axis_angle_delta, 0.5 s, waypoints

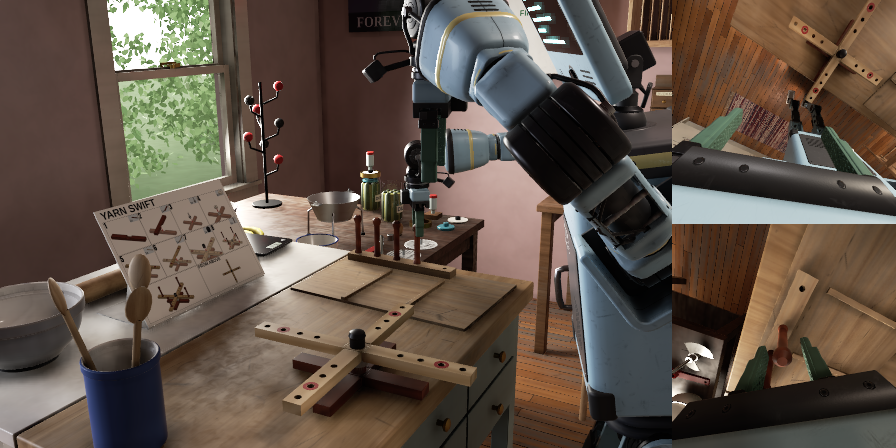R 430 -541 127, -1 0 -100, -28 96 0, 45. L 307 272 464, 0 0 -100, 0 -100 0, 110. Base. Camera 212 1215 645, 24 -93 -27, -97 -24 -3

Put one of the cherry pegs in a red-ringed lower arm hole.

right position: 0.0 0.0 0.0; gripper: 0.0
left position: 0.0 0.0 0.0
base: 0.0 0.0 0.0
